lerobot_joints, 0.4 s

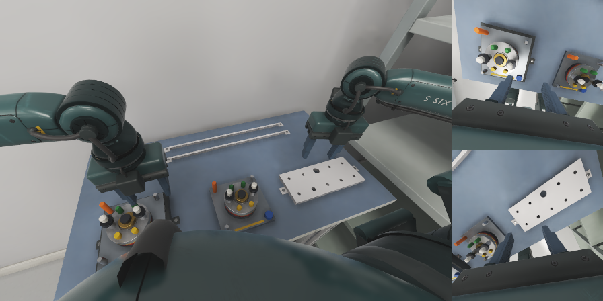R joints 90 88 -90 127 -90 90 -119, 326 -361 169, 0 0 -100, -36 -93 0, 60. L joints 97 31 -94 124 -85 86 -88, 330 70 190, 0 0 -100, -1 -100 0, 60. Torso joints 464. Base. Camera 104 -25 531, 64 -21 -74, -32 -95 0
{"right_j1.pos": 90.0, "right_j2.pos": 87.6, "right_j3.pos": -90.3, "right_j4.pos": 127.3, "right_j5.pos": -90.0, "right_j6.pos": 89.7, "right_j7.pos": -119.3, "right_grip.pos": 54, "left_j1.pos": 97.5, "left_j2.pos": 30.9, "left_j3.pos": -93.6, "left_j4.pos": 124.0, "left_j5.pos": -84.8, "left_j6.pos": 86.5, "left_j7.pos": -87.8, "left_grip.pos": 54, "t1.pos": 464.2, "forward.pos": 0.0, "left.pos": 0.0, "turn_left.pos": 0.0}

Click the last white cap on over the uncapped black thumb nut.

{"done": true}
